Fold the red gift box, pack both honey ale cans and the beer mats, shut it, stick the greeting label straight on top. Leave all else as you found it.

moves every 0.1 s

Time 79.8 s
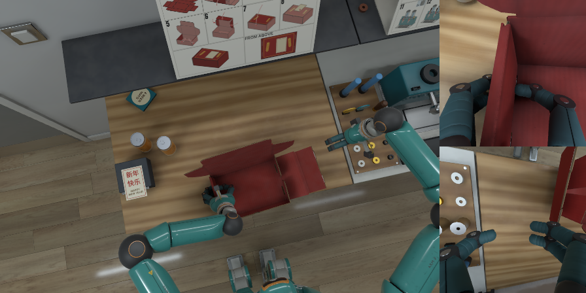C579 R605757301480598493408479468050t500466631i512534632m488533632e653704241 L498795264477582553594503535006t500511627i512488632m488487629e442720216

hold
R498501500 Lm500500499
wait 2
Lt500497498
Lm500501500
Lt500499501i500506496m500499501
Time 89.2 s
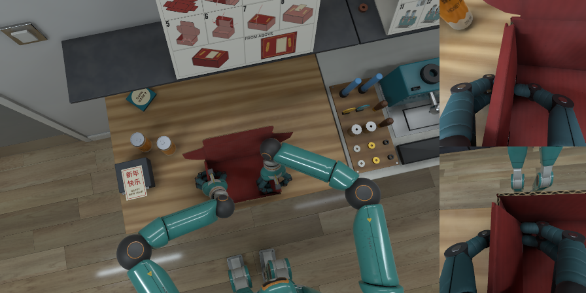C579 R554793265519585451403508476019t500483627i512518629m488520631e603720256 L491794277476582552595509529004t500509628i512488632m488487629e442717217

R503500502503500500500
R502500501504499499500t500515493i500485493m500484490
R502501500504499499500
hold
Ri500483493m500482490
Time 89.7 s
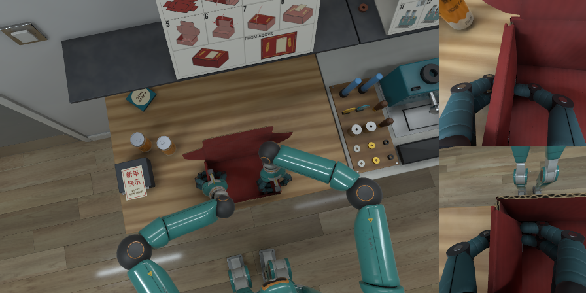C579 R554793265522587456404511475017t500485627i512518629m488520632e603718256 L491794277476582553595509529004t500509628i512488632m488487629e442717217

hold
R502501500500500499500
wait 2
R502501500502500499500
R502501500503499498500m500482488
hold
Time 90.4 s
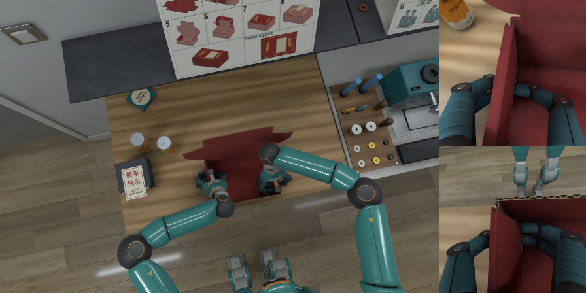C579 R554793265522588458404512475017t500485627i512518629m488519632e603718256 L491794277476582553595509529004t500509628i512488632m488487629e442717217

hold
R502501501501500499500
hold
hold
R502501500501498495500
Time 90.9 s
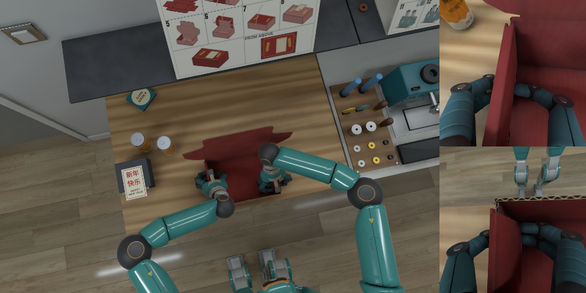C579 R554793265522588458404512475017t500485627i512518629m488519632e603717256 L491794277476582553595509529004t500509628i512488632m488487629e442717217

R502501500502497492500
hold
R502502500501499496500
R503502500500499497500
hold
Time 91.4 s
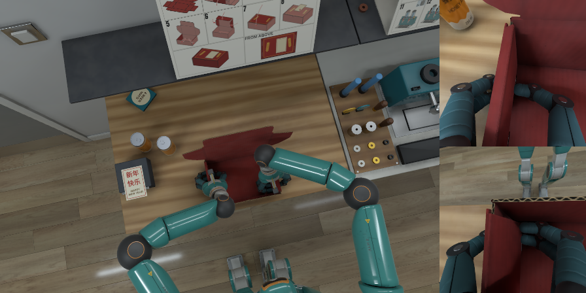C579 R554793265528587461406518472017t500484629i512518630m488519632e600717256 L491794277476582553595510529004t500509628i512488632m488487629e442717217

Rt500515492m500482487 Lt500484486m500513493
hold
R503502500500500498500
R502501500498502502500
R502500500496505507500
R502500500495507510500t500515492m500481487e521501500
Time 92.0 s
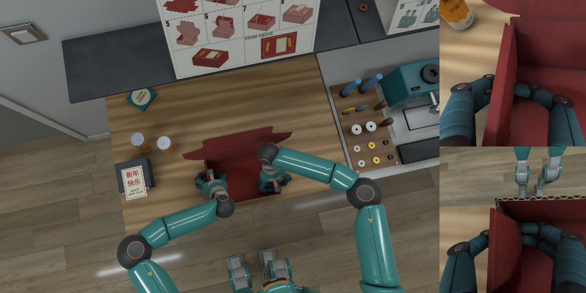C579 R554793265521588457404511475016t500485628i512518630m488519632e604718256 L490794277476582553595509529004t500509627i512488632m488487629e442717217

R502499500496507511500
R501498501497505507500
Rt500514493i500483491m500481484
hold
hold
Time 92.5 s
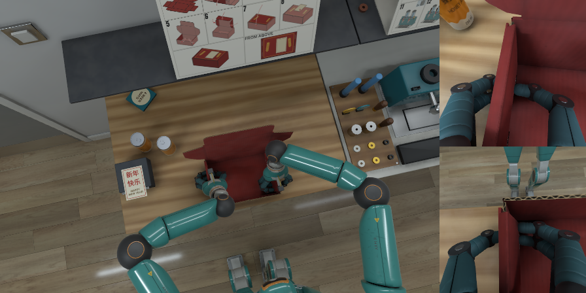C579 R554793265512588454402503479007t500487628i512511628m488512628e608718256 L490794277476582552595510529004t500509627i512488632m488487629e442717217

Rt500515492i500488495m500487492
Rt500515492m500489495
R500500500498502502500
R500499500493502502500t500513492i500490495m500490495
R500497500488502502500t500510494i500491496m500491496
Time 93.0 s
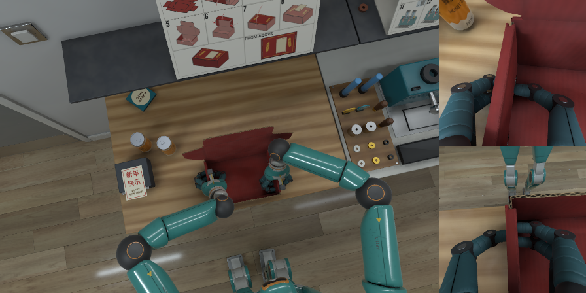C579 R555792265509586450402499482004t500489629i512510630m488510628e609719256 L490794277476582553595509529004t500509627i512488632m488487629e442717216

R500498500491502501500t500511492i500490494
Rt500513491i500488492m500489494
Rt500511492i500490492m500491495
Rt500510493i500490493m500491496
Rm500492496
Rm500492497
hold
R501500499
hold
R501500499497499499500t500512492i500489492
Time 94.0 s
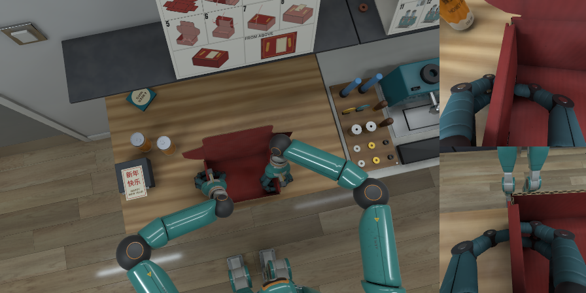C579 R554792265506583445401497484004t500489630i512510631m488510628e609721256 L490794277476582552595509529004t500509627i512488632m488487629e442717216

Rt500513490i500488491m500490496
Rt500515488i500486489m500489495
Rt500516488i500485489
Rt500508494i500492495m500494498
R501502500497499497500t500499500i500499500m500499500
R501504500496498496500t500498500i500501500m500501500
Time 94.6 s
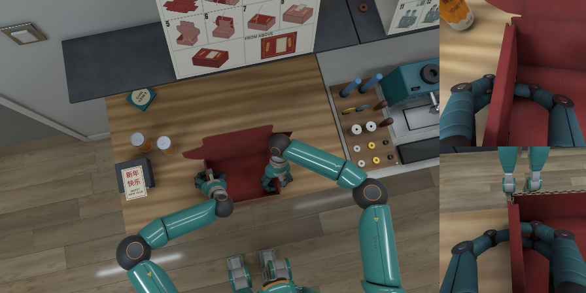C579 R555792265508583445401498483005t500489630i512511631m488511629e608721256 L490794277476582552595509529004t500509627i512488632m488487629e442717216

R500505499i500501500m500501500
R500506499i500500499
R500508500
R500509500m500499499
R500511499i500499499
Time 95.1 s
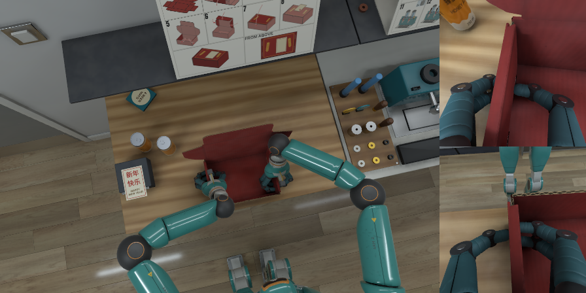C579 R555793265508583444402498482008t500488629i512513631m488513629e607722256 L490794277475581553595510530004t500509627i512488632m488487630e442717216

R500511499
hold
hold
Ri500499499
R501510498m500498499
Rt500505500m500502502
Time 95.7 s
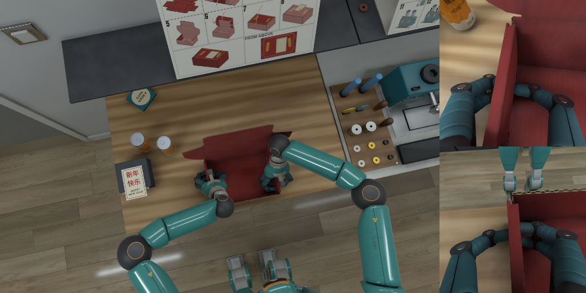C579 R555793265508584446402498483008t500488630i512513630m488513629e608722256 L490794277475581553595510530004t500509627i512488632m488487630e442717217

hold
Rt500502500
Rt500505496i500494498m500495498
Rt500511490i500489494m500489494
Rt500517486i500484491m500485491
Rt500516487
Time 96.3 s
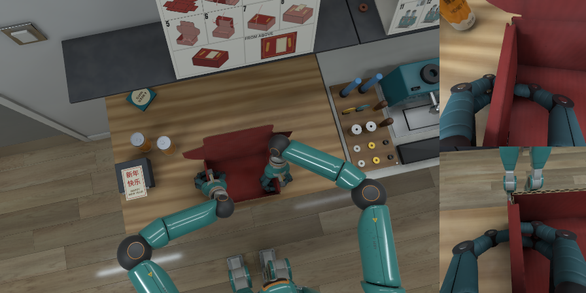C579 R555793265508584446402498482004t500490629i512512631m488512630e608722256 L490794277475581553595510530004t500509627i512488632m488487630e442717217

Rt500517487i500484491m500486492
hold
hold
Rt500509494i500492496m500493496
Rt500500499i500499500m500499500
Rt500498500i500501500m500501500
Rm500501500
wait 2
R500505498t500497499i500504499m500504499 Lt500487489i500513494m500510495
R500501498t500485500i500514499m500514499 L500501500t500495497i500505499m500504499
R500499498t500481500i500520499m500520500 L500497500t500501500i500499500m500499500
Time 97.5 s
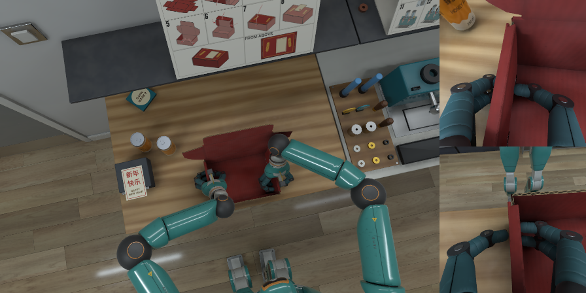C579 R555792265509583444402499482022t500481629i512520630m488521630e607722256 L490794277475581552595510530005t500509628i512488633m488487630e442717217

R499496499497499499500t500485501m500520500 L500493499500501499500t500502500i500498500m500498500
R498492504501499499500t500493500i500506500m500515499 L500488497498505494500t500504500i500497499m500497499
R497489508506499500500i500499500m500509499 L501484493496509490500t500505500i500497499m500497499
R496490509511500501500i500496501m500504500e505482501 L502481489492507490500t500514501i500489497m500490499
R497492509513500502500m500493501e509481500 L504480488488504492500t500520501i500486496m500485499
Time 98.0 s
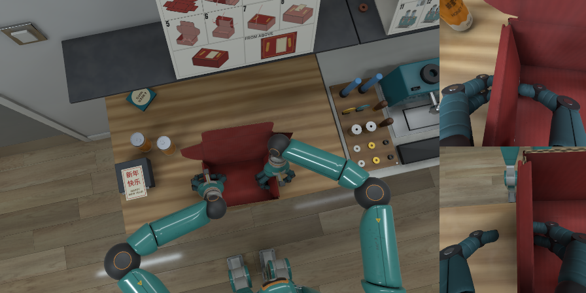C579 R553788268509589455402500481047t500470629i512530631m488539629e608717256 L491787274488588546598502521025t500519628i512477633m488476631e436712212

R498493509514500503500i500496500m500490501e512483499 L504486492491503495500t500521501i500487495m500485498
R498493508514500503500i500496500m500490501 Lt500516500i500492496m500489498
R498494507514500503500 Li500498498m500501500
R498494507514500503500i500499500 Lt500498502i500503500m500505500
R499496505509500502500i500501500m500498500 Lt500494503i500504501
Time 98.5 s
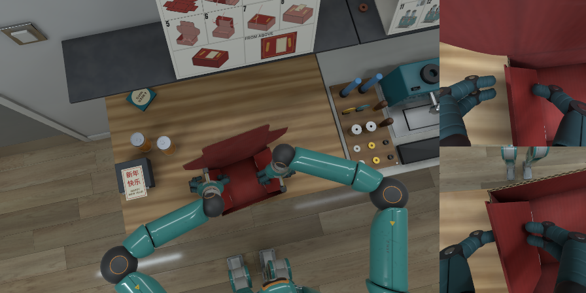C579 R552784273504598479402500481041t500470629i512527631m488529631e615708256 L491784272492591541598500519051t500537630i512469629m488468630e435708210

Rm500498500 L500501500t500493502i500504501m500504500
Rm500498500
Lt500496499i500502500m500502500
Rm500498500 Lt500497498i500502500m500502500
Lt500497498
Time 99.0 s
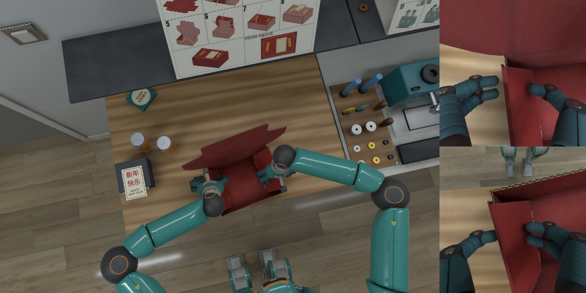C579 R552784273503598480402500481041t500470629i512528631m488529631e616708256 L491784272492591541598500519043t500532630i512472630m488472630e435708210

R500502500
Rm500498499 Lt500498498i500501500m500501500
Lt500497500i500499501m500500501
Lt500497500
hold
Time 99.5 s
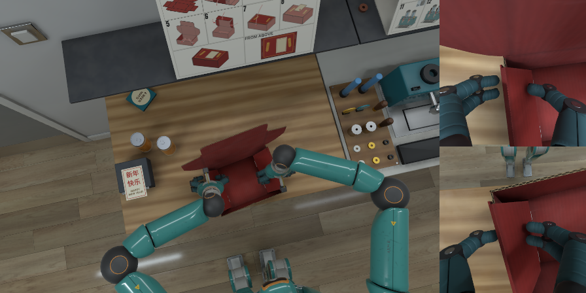C579 R552784273503598480402500481040t500470629i512528631m488528630e616708256 L491784272492591541598500519041t500530630i512472630m488472630e435708210

R501501500 Lt500497500
R501503497497500499500 L500503501501499501500
R500506493493500497500 L501506503502499502500
R499509490490499496500 L502509505503499502500t500498500
R500510489489499495500 L502510506504499503500
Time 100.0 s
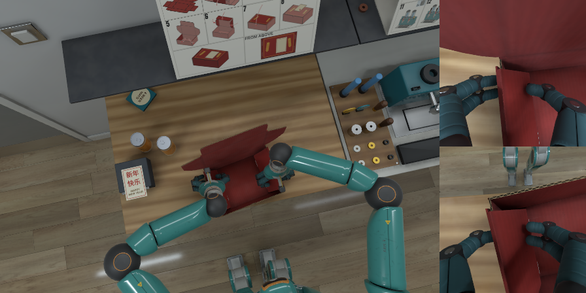C579 R552787270508595469402502480040t500470629i512528631m488527630e613711256 L492786274489589545598502521039t500529629i512472630m488472631e436710212

R500509489489499495500m500499501 L502511505504499503500
R500509489489499496500t500501500 L501511505503499503500
R500510488489499496500 L502511505503499503500
R500511488490499495500 L502511505503499503500e508505507
R499509491492500496500t500502500 L502509504503499502500i500503500
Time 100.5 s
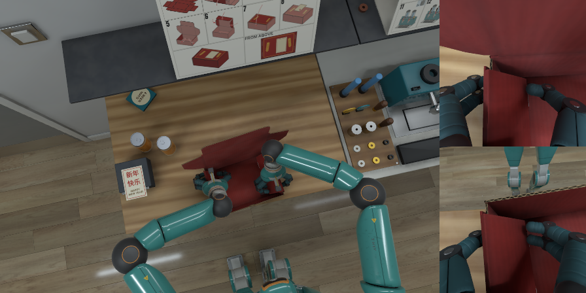C579 R552790264515587453403505478042t500469629i512528631m488529631e605718256 L493791276484585550597505523041t500529630i512469631m488471631e440713215

R500506496496500498500 Lt500499500
R500502499t500503500m500497499 L500503500500500501500i500504500
Li500505500
Rt500504500m500497499 L501501500
Lt500498499i500505499
Rt500501500i500495500m500499500 Lt500492497i500507498m500506498
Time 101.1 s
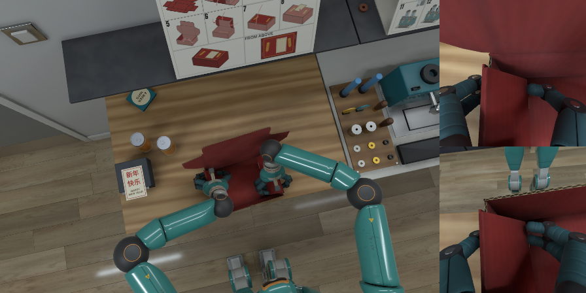C579 R552791263517585450403506478042t500470630i512528631m488529631e604719256 L493792277483584551597506524042t500530630i512470631m488471631e441714216

R501502500 L499502500t500485493i500513495m500512495
R502502500i500495500e500497501 L498502500t500479490i500518493m500517493
R503502501i500495500 L498501500i500517493m500515494
R503501501i500495500 L497500500t500480489m500514495
R503501501i500499500 L497499500t500480489i500515495
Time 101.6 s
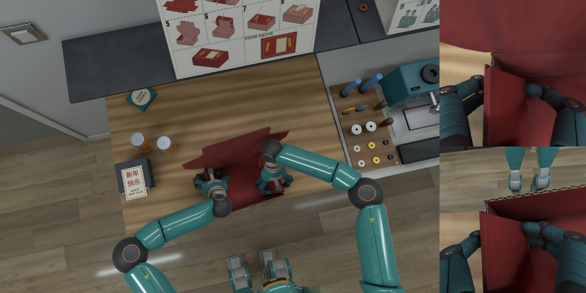C579 R553792263516585450403506478038t500470630i512522631m488529631e604719256 L492792277483585551597506523034t500527630i512474629m488477629e440714215

R503501501t500508497i500494497m500494498 L496500500t500479488m500512496
R504501500t500516493i500489494m500487495 L496500500
R504501500t500520491i500484492m500483493 L496501500
R504501500t500516492i500484492m500483493 L495500500
R504501500t500517492i500482492m500481492 L495500500
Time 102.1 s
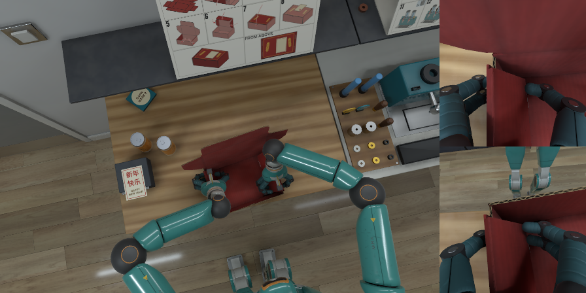C579 R554792263516585450403505478032t500476628i512522630m488528631e605719256 L491792276484585551597506522032t500527631i512476629m488479629e439714214

R505501500 L494501500
R505501500502499498500t500515493 L494501501498498501500
R505502500505498496500 L494501501495497503500
R504502499505498496500 L494501501495497504500t500479486i500511497m500508497
hold
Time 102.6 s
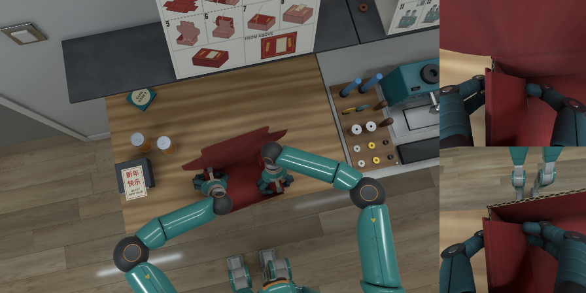C579 R555792264520587455403509476031t500477629i512522630m488528631e605717256 L491792276481587545597509524032t500527631i512476629m488479629e441713216

hold
R505502500501500499500
hold
hold
R504501500498503503500 L494500502501501497500
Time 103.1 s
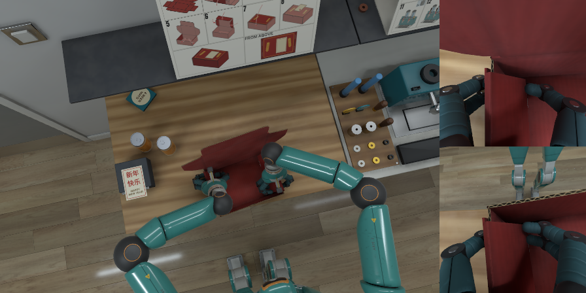C579 R555792264519587455403508476031t500477628i512522630m488528631e605717256 L491793276481587546597509524032t500527631i512476629m488479629e441713216

R504500500496506508500 L494499502503504492500
R504499500496507510500 L494499501505506490500
R504499500496506510500i500481490m500480489 L495499500505506490500t500479485m500507498
R503500501497505506500 L496500500504504494500
R503501501498503502500 L496501500t500475483i500515497m500512498
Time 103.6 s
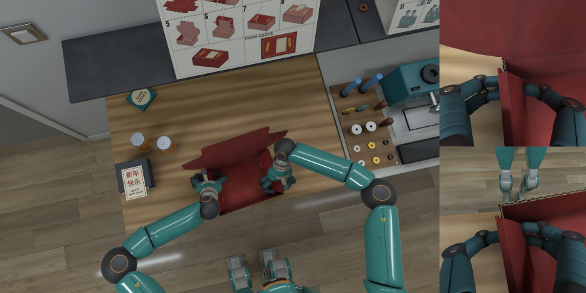C579 R555792263501585447401492485027t500479627i512520630m488526631e614720256 L491792276498585553598493516027t500523628i512478629m488480629e433714209

L496501500502501500500t500479487i500515495
R502500501499501499500 L497501500501501500500m500513497
Rt500512495i500484491m500483491 L497502499m500512496
hold
Rt500509496i500488494m500487494 Lt500483491i500511496m500509497
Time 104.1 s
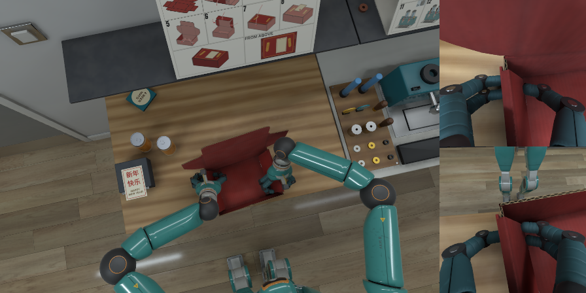C579 R555792263502584446401492485027t500479628i512520630m488526630e614720256 L491791276498584554598492515026t500523629i512479631m488481630e432714208

R502501502497501499500t500503499i500496498m500495498 L497503500503501502500t500494497i500504499m500503499
R502502502494501498500t500500499i500499500m500499500 L497504500507501502500t500501500i500499500m500499500
R502503501494501498500t500500499i500499500m500499500 L497506499506500502500
R502505501i500499500m500499500 L497507499
R502507501499501499500 L498509499501500501500
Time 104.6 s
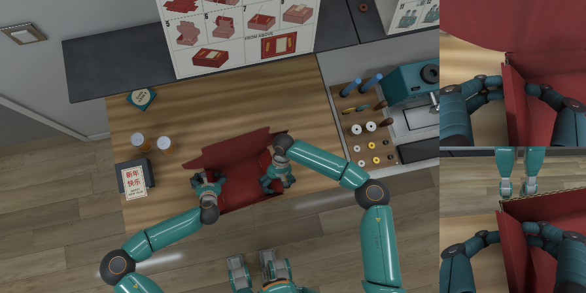C579 R555792263502580441401492486029t500478627i512521631m488528630e611723256 L491791277498580560599492514030t500526630i512478631m488480630e432716207

R502508501499501499500t500501500m500498500 L498510499t500496499i500501499
Ri500498499 L498510499t500494498i500503499m500502500
R502507501m500497500 Lt500492497i500505498m500504499
Rt500501501i500497499m500496500 Lt500491497i500506498m500505499
Rt500499502m500498500 Lm500504499
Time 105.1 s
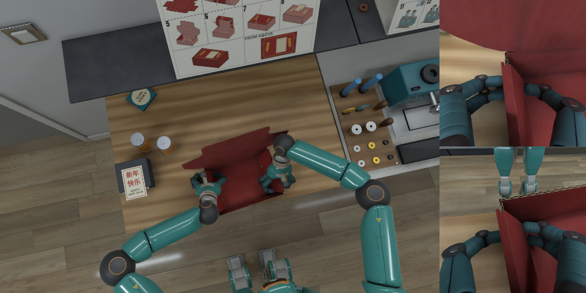C579 R555792263501581441401492486028t500479628i512521631m488528631e611723256 L491792277498580559599492514027t500524630i512479630m488481630e431717207

Rt500502501i500495498m500496499 Lt500490496i500506498m500504498
Rt500508497i500491496m500491497 Lt500484493i500511496m500509496
Rt500515492i500485493m500486494 Lt500479488i500515493m500514493
Rt500516490i500483491m500484493
Rt500517490m500484493 Lt500479488i500516492m500515493
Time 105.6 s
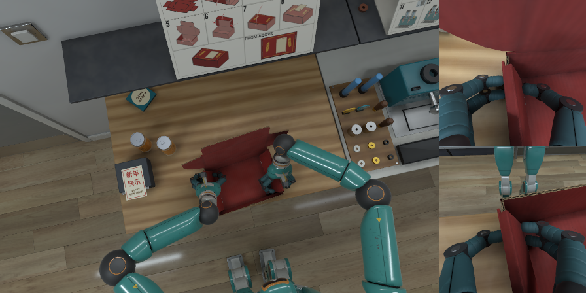C579 R555793263502581441401492486025t500480628i512519631m488525630e611723256 L491792277498580559599492514024t500522630i512480630m488482629e431717207

Ri500483492 Li500517492
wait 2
R500506500t500509496i500491496m500492497 Lt500489495i500509497m500508497
R500507500t500500499i500500499m500500501 L498510500t500500499i500501500m500501500
R500508500t500499500i500501500m500501500 Lt500501500i500499500m500499500e502504502
R500510500 L498511500
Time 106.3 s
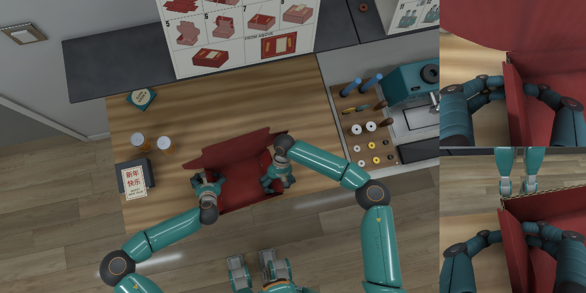C579 R555793263502581441401492487026t500480628i512520631m488526631e611723256 L491792276498580560599492514025t500523630i512480630m488482630e431716207

R501510500i500499500 L499511500
R501510500e493504500 L499511500t500498500
R501510500m500498500
L498511500i500501500
Rm500497499 Lt500497499
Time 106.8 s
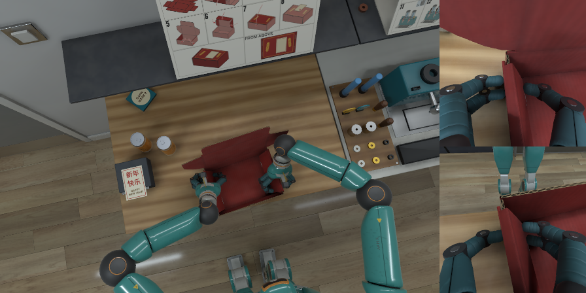C579 R555793263500582442401491487027t500480628i512521631m488527631e612722256 L491792276498581559599492514026t500524631i512479630m488481630e432716207

Ri500497499
R501509499t500502502i500499500m500499500 Lm500503501
Rt500502501 Lt500498499m500504501
Rt500502501
Rt500501499i500496498m500497499 Lt500494497i500503499m500502499
Rt500508495i500490495m500490496 Lt500487493i500509496m500507495
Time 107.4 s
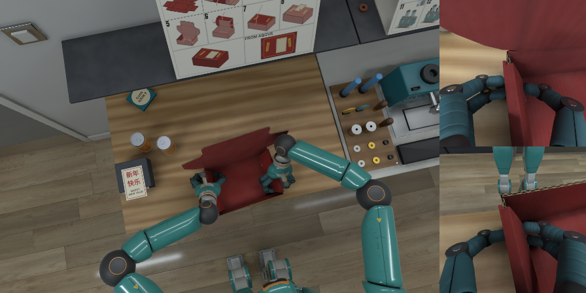C579 R555794264500581442401491487026t500481629i512521631m488528630e612723256 L490792276498581559599492514024t500523630i512480630m488483631e432716207

Rt500514491i500484492m500484494 Lt500480489i500514493m500513492
Rt500516490i500483492m500484494 L499510500t500480488i500515493m500514492
Rt500516490m500486494 Lt500481488i500516492m500515492
Ri500485493m500487495 Lt500482488m500515492
Rt500516491 Lm500515492
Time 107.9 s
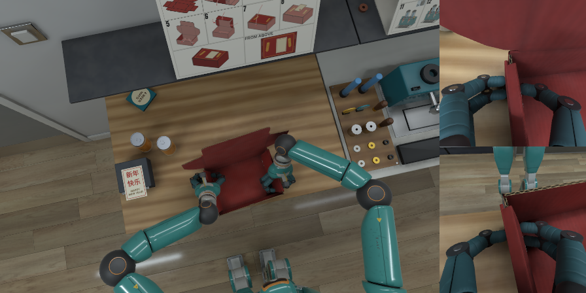C579 R556794264501581442401492487019t500483628i512517630m488522629e612723256 L490792276498581559599492514018t500518629i512482630m488484630e431716207

Ri500485493m500487495 Lm500515492
R498506499497498498500t500516490i500484492m500486494
R499507499497496497500 L500509500502498502500
R500507499498494497500 L499509499502495503500
R500506499498493496500t500516490i500484492m500486494 L498509499501494504500t500481488i500516492m500515492
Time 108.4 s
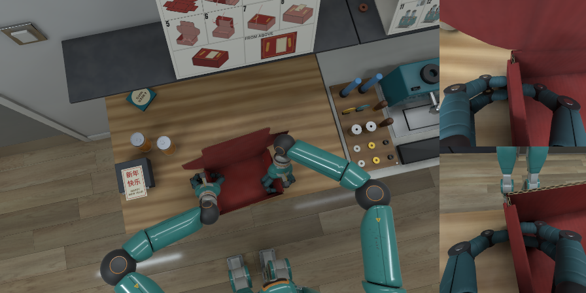C579 R557794264503582442402493484015t500486628i512516630m488520629e611723256 L489793276495581559598493518014t500517629i512485629m488487629e432716207

R500506499497493495500 L499509499501494504500
R500506499497492495500 L499509499502493504500t500481489m500514493
R500506499498491494500i500483491 L498509500502492505500
R501506499498490493500 L498509500502492506500
R501506498497490493500t500511492i500482491m500487494 L498509500502492507500
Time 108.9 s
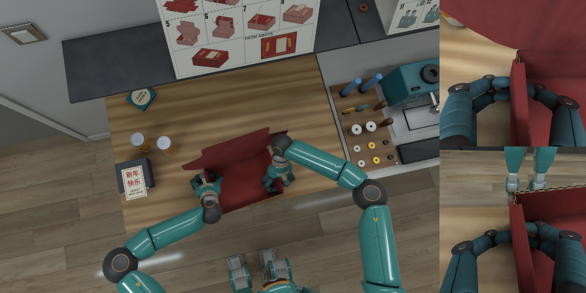C579 R558794265509582444403495476010t500491626i512517630m488519629e609723256 L488793275490581557597494526009t500517629i512489628m488490629e433717209

R500505497497491493500 L499509500502493506500
Ri500481490m500486493 L499509501502494506500t500482488i500509495
R499506495t500509494
hold
Rt500508494
hold
R499505495t500506495i500485492m500490495
R499502495t500502499i500494498m500496499
R499498495t500499500i500501500m500501500
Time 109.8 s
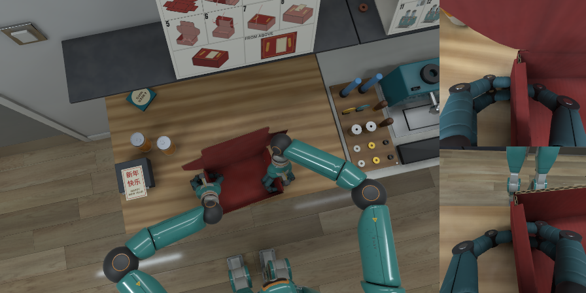C579 R558794265510582444403495475010t500492626i512517631m488519630e608723256 L488793275489582557596495527009t500516629i512490628m488491629e433717209

R499495495t500498500i500502500m500502500
R498493496499494495500t500496500i500502499m500502499
R496490502506495498500t500495501i500502499m500502499
R495489508512497501500t500484503i500508499m500508500e504479501
R494488511515498503500t500482503m500510500
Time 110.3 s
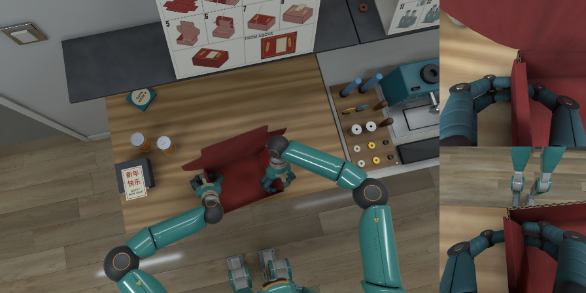C579 R557790265515584448405498470020t500485628i512521631m488524630e608717256 L488793275487581557596496528008t500516629i512490628m488491629e434717209

R494488511516499504500t500482502i500504500m500509500
R495487512516500504500t500493500m500506500
R495484512515500504500t500501499
R493479513515499503500
R492475514516499502500m500498500
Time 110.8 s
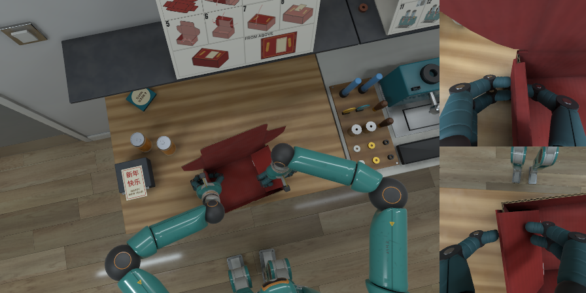C579 R553781273508597479405501469042t500471629i512526630m488535630e614707256 L488793275486581556596496529007t500515629i512490627m488492629e434718210

R491470513515500500500t500502500m500497500
R489465509513500499500t500500501m500493500e494471496
R487461505511499497500t500499500
R487460503509499495500m500495500
R492475501505500496500t500501499i500499500m500499500
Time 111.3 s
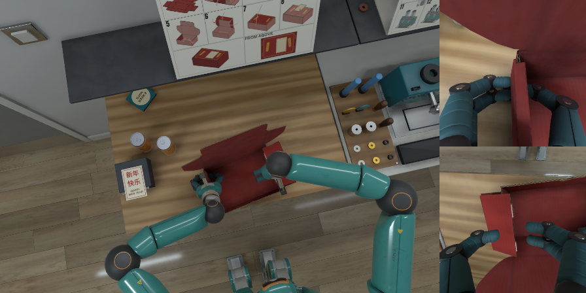C579 R547760277512599503406512469039t500471629i512526630m488528630e610692253 L488793275486581556596496529007t500515629i512490627m488492629e434718210

R498493501t500505498i500495499m500498499
R501501501500500500500t500501500i500499500m500499500
R500501501t500504499i500496499m500496499
R497502501t500502501i500497500m500497501
R480505499501498497500t500503501i500496501m500496501
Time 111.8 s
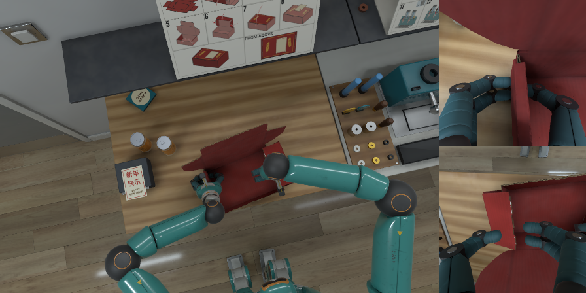C579 R546758277513599504406514469032t500475628i512523630m488525630e609691253 L488793275486581556596496529006t500515629i512490627m488492629e434718210

R464509496502496495500t500503501i500496501m500496501
R463516495502497495500m500495500
R473524497501498497500t500503500m500495500e467510498
R486531498t500503500m500496500
R493535499t500500499i500498499m500499499
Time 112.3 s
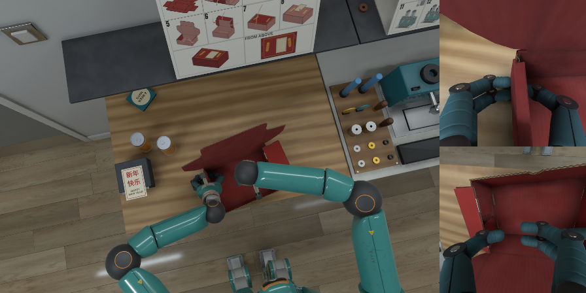C579 R531768275520598507408521466023t500479630i512519631m488519631e590696253 L488793275485581556595497530006t500515629i512490627m488492628e435718210

R497536500t500504498i500495498m500496498
R499533501t500500499i500499500m500499500
R500531501t500503499i500497499m500496499
R501528501t500500501i500502501m500501501
R505517502
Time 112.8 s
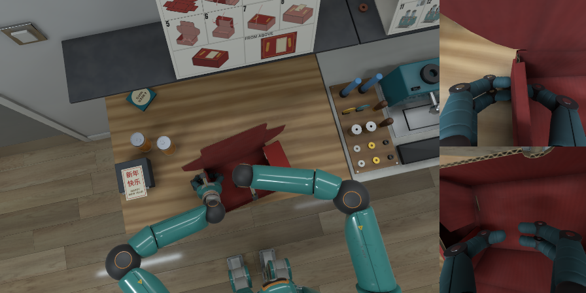C579 R530786275519598507408521466018t500481628i512516630m488516629e588707254 L488793276485581556595497530006t500515629i512490627m488492628e435718210

R510506504e507500502
R513501506e510495502
R512499506
R511494505
R509489504
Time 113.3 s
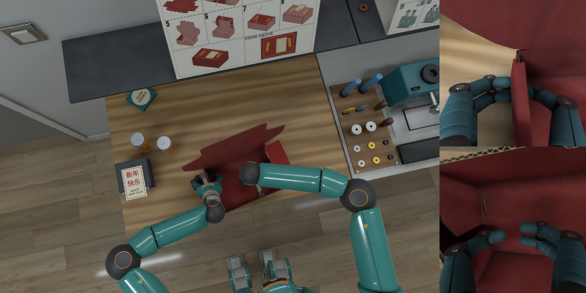C579 R536786277519598508408521466020t500481629i512518631m488518630e594706255 L488793276485581556595497530006t500515629i512490627m488492628e435718210

R509487504
R510488505
R512490506
R514492506
R514494506
